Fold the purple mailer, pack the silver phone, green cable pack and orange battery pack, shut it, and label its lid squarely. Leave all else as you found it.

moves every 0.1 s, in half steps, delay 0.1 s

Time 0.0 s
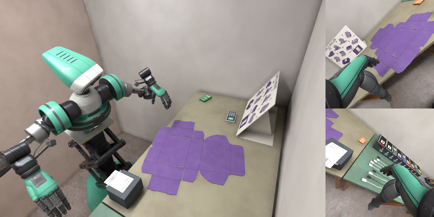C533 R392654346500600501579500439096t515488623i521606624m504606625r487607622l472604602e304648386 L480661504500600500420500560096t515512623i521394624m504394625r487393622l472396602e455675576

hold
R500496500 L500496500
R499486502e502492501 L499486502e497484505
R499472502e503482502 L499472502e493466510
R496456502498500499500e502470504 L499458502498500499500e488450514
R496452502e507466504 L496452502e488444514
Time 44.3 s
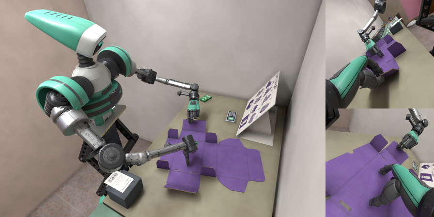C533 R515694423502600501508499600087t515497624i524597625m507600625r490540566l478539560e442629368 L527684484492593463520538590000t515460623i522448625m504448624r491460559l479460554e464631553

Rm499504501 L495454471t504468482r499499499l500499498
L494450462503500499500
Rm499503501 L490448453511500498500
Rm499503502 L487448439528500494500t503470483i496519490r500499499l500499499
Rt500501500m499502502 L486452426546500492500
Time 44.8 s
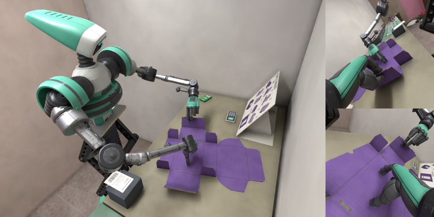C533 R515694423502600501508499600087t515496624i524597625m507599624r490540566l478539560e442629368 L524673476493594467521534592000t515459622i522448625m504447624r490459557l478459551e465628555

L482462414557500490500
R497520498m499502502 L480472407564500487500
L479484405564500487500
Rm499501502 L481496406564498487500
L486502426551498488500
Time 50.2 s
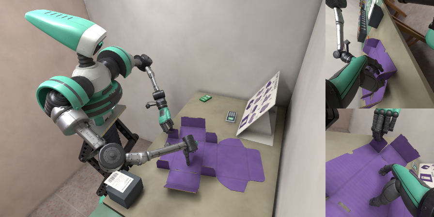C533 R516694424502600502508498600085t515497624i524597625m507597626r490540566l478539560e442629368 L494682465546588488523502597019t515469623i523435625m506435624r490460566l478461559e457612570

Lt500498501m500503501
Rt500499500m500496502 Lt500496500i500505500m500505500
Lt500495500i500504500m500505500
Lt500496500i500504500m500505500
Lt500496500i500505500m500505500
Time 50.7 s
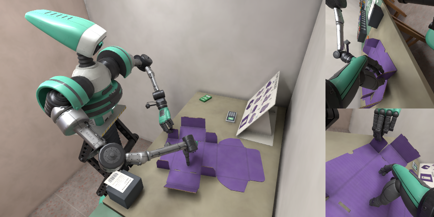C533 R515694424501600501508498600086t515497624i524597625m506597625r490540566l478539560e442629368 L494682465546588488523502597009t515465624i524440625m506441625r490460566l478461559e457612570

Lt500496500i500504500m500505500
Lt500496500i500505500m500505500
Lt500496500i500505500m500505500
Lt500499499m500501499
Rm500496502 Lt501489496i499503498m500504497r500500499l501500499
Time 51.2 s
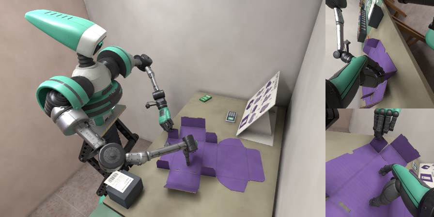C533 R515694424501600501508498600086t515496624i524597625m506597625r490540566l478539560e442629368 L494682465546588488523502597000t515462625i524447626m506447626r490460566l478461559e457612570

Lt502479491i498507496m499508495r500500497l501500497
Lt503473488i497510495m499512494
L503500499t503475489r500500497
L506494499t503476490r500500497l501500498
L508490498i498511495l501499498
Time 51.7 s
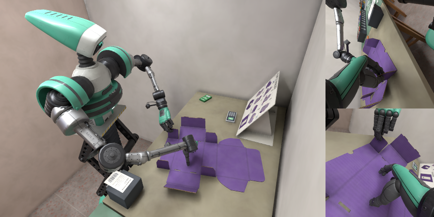C533 R515694424501600502508498600086t515496624i524597625m506597625r490540566l478539560e442629368 L494682465546588488523502597000t515460624i523447625m507447625r490460562l479461556e457612570

L512486496501500503500m498512493r500500497l500500498
Rm499496502 L516484494501500506500l500500498
L524482492504500512500t502477489r500499497l500500498
L530480491505500518500
L532482492506500523500
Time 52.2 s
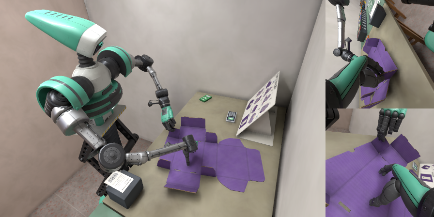C533 R515694424501600502508498600086t515496624i524597625m506597625r490540566l478539560e442629368 L497680464540591489523501597000t516459624i524447625m507447626r490460558l479460553e459612569

L530486491505500525500r500499498l500499499
Rm501496502 L527484492507500526500
R494522494 L528484490507498526500
Rm502496502 L530488491507498529500i497510496m498513493r499499499l500499499
L531494489506498530500
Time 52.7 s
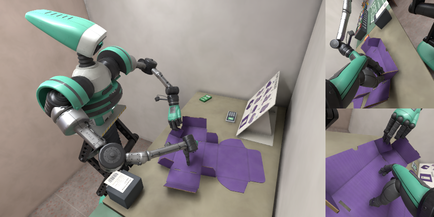C533 R516694424502600502508498600086t515496624i524597625m505597625r490540566l478539560e442629368 L503677462519598495523501597000t516459624i524447625m507446626r490458556l478459552e465617563

Rm503495502 L533496490508498532500
L534498489509500530500
L534500489508500527500m498514492r500499500
L533506490506498523500
L532508492506498520500
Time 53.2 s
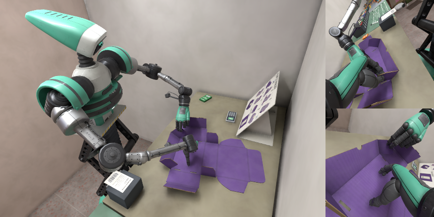C533 R516694424502600502509498600086t515496624i524597625m505598625r490540566l478539560e442629368 L508678461493600502524500597000t515459624i523447625m505446626r490457556l478458551e473623552

Rm503494501 L532512492506498520500e529508457
L537522491507498522500e529510449
L543532490507498519500e527512444
Rm503494502 L538538489506500513500e520514448
Rm503493502 L529540493e515512459
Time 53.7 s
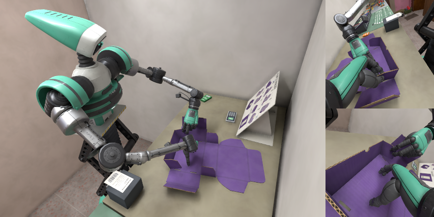C533 R516694424502600501509499600086t515496624i524597625m506598625r490540566l478539560e442629368 L516680458475597506523500597000t515459624i523447625m503446626r490457556l478458551e480625540

Rt500501500m503493502 L519536496503500502500e505510474
L510530499e502508487
Rm503493502 L503522502t503478490m502515491e499506494
L499522504t502483493i499507497m502513492e497504501
Rm503492502 L498520503t501494498i500502499m501504498
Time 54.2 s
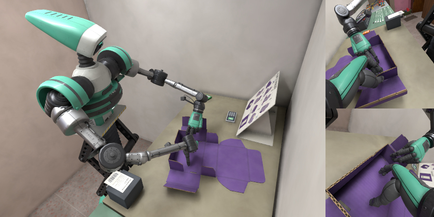C533 R516694424502600501509498600086t515497624i524597625m506598625r490540566l478539560e442629368 L520684457473596506524500597000t515459623i523447625m504446626r490457556l478458551e483627533

Lt500501500i500499500m499500500
Lt500501500m498499500
Lt500501500i500498500m499498500
Lt500501500i500498500m499497500
Lt500505500i500494500m499493500r500501501l500501501
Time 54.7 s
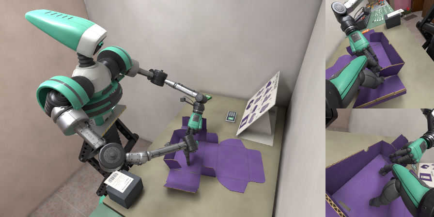C533 R516694424502600502509498600085t515497624i524597625m506598625r490540566l478539560e442629368 L520686457473596507524500597002t515462624i524445625m503444626r490457556l478458551e482627533

Rm503492501 Lt500512500i500488500m501489499r500500503
Lt500512500i500488500m502489499r500501504l501502505
L500500500i500491501r500503504l501501503
Lt500504500m502497500r500502506l501502504
Lm502499500l500500504
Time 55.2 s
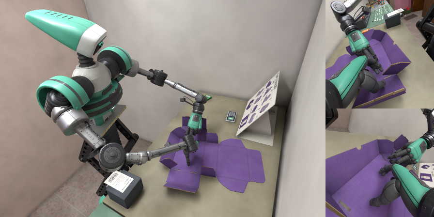C533 R516694424502600501509499600085t515497624i524597625m508596625r490540566l478539560e442629368 L519687457474596507523499597028t514474624i524432625m504431625r490460561l478460555e482627533

Rm501493502
Rm501494502 Lr500500502l501500502
Ll501500501
Lr500500501
Ll500500501
Rt501500501m500494503
R493508493493500503500m500495503 L503496499
R491484492493502503500 L506486499
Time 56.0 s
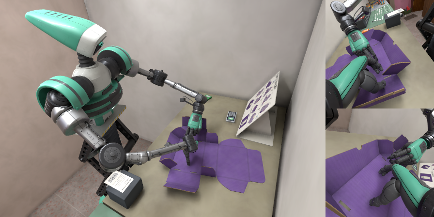C533 R516694424502600501508498600085t515497625i524597625m507596625r490540566l478539560e442629368 L519687457474596507523499597029t515475624i524431626m506431625r490460566l479461560e482627533

R492460490493512503500t500506500i500494500m500492500 L509474497
R494436487497526501500t500509499i500489500m499492498 L509466497
R492432483499542497500t499509499i500488500m499491498 L508462496
R488440478501556496500t500509499i500488500m500488499 L509458494
R485448476502564497500t500511500i500488500m500488500e450482441 L508456488
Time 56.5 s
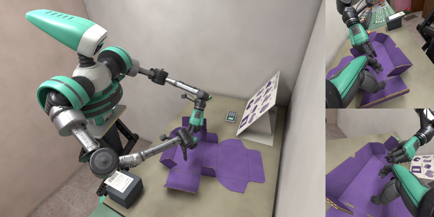C533 R514683420502600499529501596064t515506624i524585625m506584625r490540566l478539560e437626360 L521680457473596507523499597029t515475624i524431626m506431625r490460566l479461560e484625534

R483452475502566497500t500512500i500488500m500488500 L508458481499502497500
R486454474502568497500t500511500i500495500m500495500 L502464475499504494500t500506500i500494499m500494500
R485454476505568496500t500509500i500495500m500496500 L498472470497504493500t500512500i500489499m500488500
R485452476505568496500t501511498i499493499m500493498r500500499l500500499 L494478462497506493500t501517500i500484500m500484500
R485452476502568497500t500499500i500498500m500499500r499500500l501500500 L489484455497506491500t501518500i500483500m500483500
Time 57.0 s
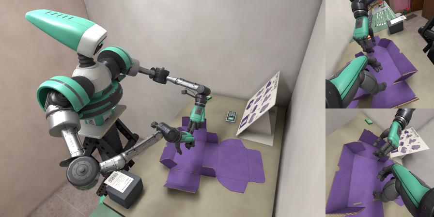C533 R510671414504600500576497565035t515522624i524572625m506571625r490540566l478539560e425623348 L523671451477597507525499597045t514483624i524423625m506422625r490460566l479461560e486623532

R486454474502568497500t500502500i500498500m500499500r499500500 L485490450497508491500t500517500i500483500m500483500
R487456472503568495500t499498501i501502501m500503501r500500501 L485496450498508489500i500489500m500489500
R491462470503568495500 L484502451498510489500t500506500
R497470465502568497500i500501500 L486508455496510488500
R503478459504568498500 L488516463495508489500
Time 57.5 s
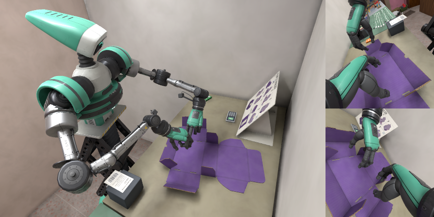C533 R507660408508600499599493513032t515524624i524570626m506570625r490540566l479539560e419624345 L519669439486599506533499594084t515503624i524403625m506404625r490460566l479461560e488624526

R508486455504568498500e513510513 L490524472495508489500
R516494458507568497500 L492532480496508488500
R524500463509566494500 L493540486498508489500
R533508472513564492500 L496546492497508491500
R540512479515564491500 L498552496497506493500e492512497
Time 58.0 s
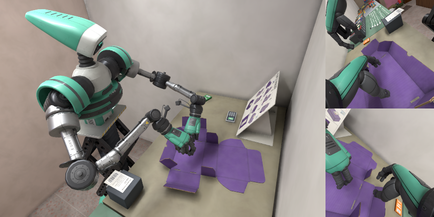C533 R511658397511599500589490456032t515523624i524570625m506570625r490540566l479539560e422628349 L517677433496600503539499592085t515503624i524403625m506404625r490460566l479461560e487626522

R543516485518564490500 L500552500497506493500e494510498
R545516489517564489500 L499548502499504494500
R545518489518562488500 L499542502
R544516488518562488500e541514554 L499538502499502497500
R542516487518564488500e540508555 L500532500
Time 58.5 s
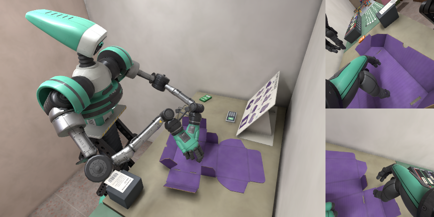C533 R523661394522597507552494415032t515523624i524570625m506570625r490540566l479539560e431634362 L518689433500600502542498591085t515503624i524403625m506404625r490460566l479461560e485629521

R541518489518564488500e541506558 L498526499
R538524494518562488500 L500520500
R531532496517562489500 L499516502
R522532500514556490500 L499512502
R513532502513546492500 L501516503
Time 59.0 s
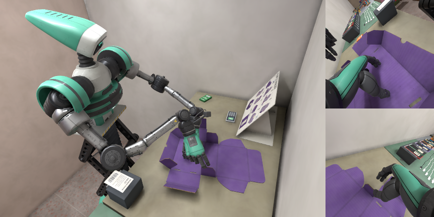C533 R533667391535594506500506400032t515523624i524570625m506570625r490540566l479539560e440636376 L517693432501600500543499590085t515503624i524403625m507404625r490460566l479461560e484631520

R509526501509530494500 L501516503
R504514501505516496500 Lm499499501
hold
R503500499500500500500 Lm499498502
hold
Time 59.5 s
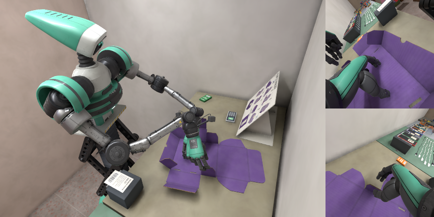C533 R534671392539592504482512402032t515523624i524570625m506570625r490540566l479539560e443637383 L517694432500600499543501590085t515503624i524403625m507404624r490460566l479461560e483632520

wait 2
Lm499497502
R502500497
R505500496
Lm499497502
hold
Lm499496502
R501502498
R503504499t500503500i500497500m500497500
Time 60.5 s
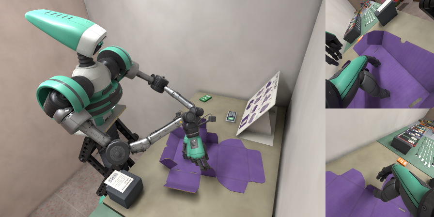C533 R535671391539592504482512402032t515523624i524570625m506570625r490540566l479539560e443637383 L517694432500600498543501590085t515503624i524403625m507404625r490460566l479461560e483632520

R510516499t500504499i500498499m500498499r500500499 L502520501m498496502
R517530499t501516496i499492498m500492497r500500498l500501498 L504524501507502500500
R522538500t500501500i500499500m500499500r500500499l500501500 L504526501
R522540500t501512497i500494499m500494499r500500499l500500499 Lm498495501
R523540501500502500500t500495502i501502501m500501502r500500501l500500501
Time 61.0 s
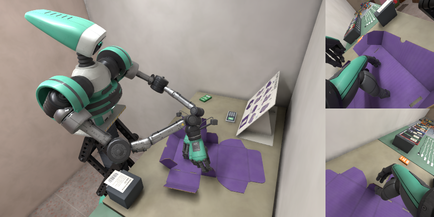C533 R538676392539592504482512402019t515532623i523565625m506565624r490540565l479539559e444636385 L518694432500600498544502590085t515503624i524403625m507404625r490460566l479461560e483632519

R523540498t500503500i500499500m500498500
R517526499t501513496i499493499m499493498r500501498l500500498 Lm497495502
Rt500496501i500500501m500501501r500500501l501500500
Rm500503501r500500501l500500501
R502502497t499488503 Lm496494502
